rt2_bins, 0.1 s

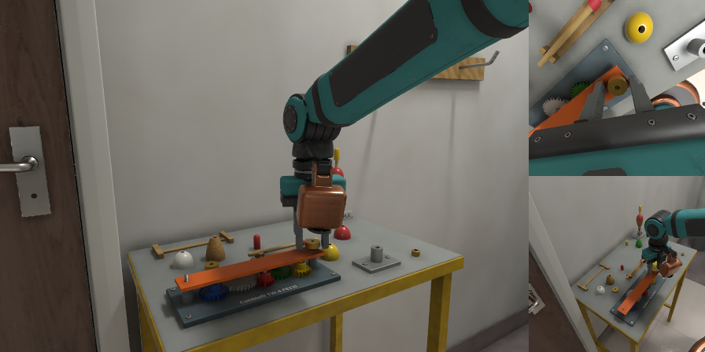R 522 242 59, 0 0 -100, 11 -99 0, 36. Camera -78 287 289, 98 7 -17, 6 -100 -2

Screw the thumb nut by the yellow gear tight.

0 128 128 128 128 128 128 171
